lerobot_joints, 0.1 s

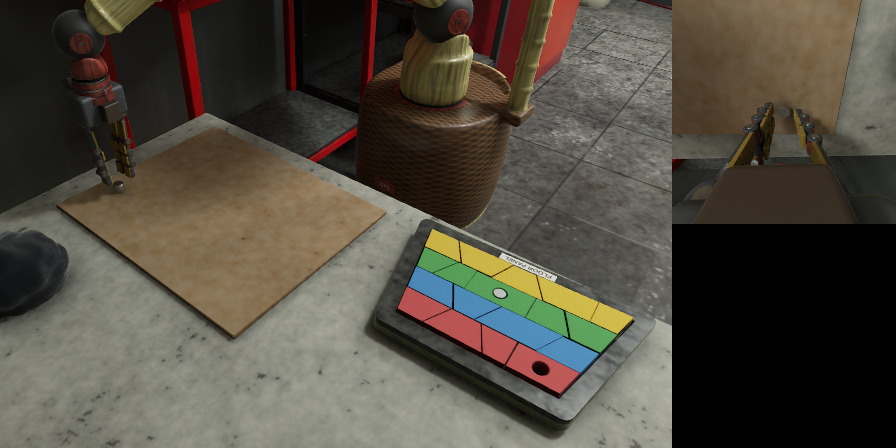R joints 26 41 21 60 0 57 -120, 702 -325 62, 1 -1 -100, 100 7 1, 32. Torso joints 103. Base. Camera 1138 609 709, -60 -49 -64, -65 76 2
{"j1.pos": 25.9, "j2.pos": 41.2, "j3.pos": 20.7, "j4.pos": 59.8, "j5.pos": 0.0, "j6.pos": 57.4, "j7.pos": -119.9, "grip.pos": 24, "t1.pos": 103.4, "forward.pos": 0.0, "left.pos": 0.0, "turn_left.pos": 0.0}

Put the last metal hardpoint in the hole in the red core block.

{"j1.pos": 25.8, "j2.pos": 42.1, "j3.pos": 21.2, "j4.pos": 59.6, "j5.pos": 0.0, "j6.pos": 56.2, "j7.pos": -119.8, "grip.pos": 24, "t1.pos": 103.4, "forward.pos": 0.0, "left.pos": 0.0, "turn_left.pos": 0.0}
